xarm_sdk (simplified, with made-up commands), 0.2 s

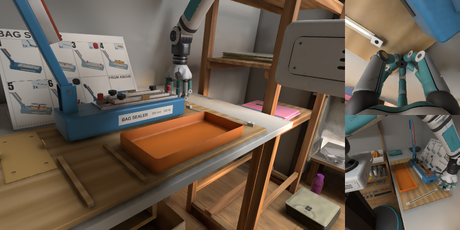R 682 -74 28, -1 0 -100, 99 -12 -1, 19, tips 0 -18 146, 17 -6 145, 10 14 146, -10 14 145, -17 -6 145. Base. Camera 33 494 264, 72 -61 -33, -63 -78 6
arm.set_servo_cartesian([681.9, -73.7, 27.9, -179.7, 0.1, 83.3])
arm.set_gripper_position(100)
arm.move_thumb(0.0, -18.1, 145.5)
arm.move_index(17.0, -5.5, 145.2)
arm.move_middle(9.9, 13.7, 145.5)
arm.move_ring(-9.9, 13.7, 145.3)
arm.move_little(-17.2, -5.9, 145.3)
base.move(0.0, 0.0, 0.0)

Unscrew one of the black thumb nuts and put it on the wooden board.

arm.set_servo_cartesian([681.9, -73.4, 27.0, -179.8, 0.1, 83.5])
arm.set_gripper_position(88)
arm.move_middle(9.9, 13.1, 145.0)
arm.move_ring(-10.4, 13.1, 145.3)
base.move(0.0, 0.1, 0.0)
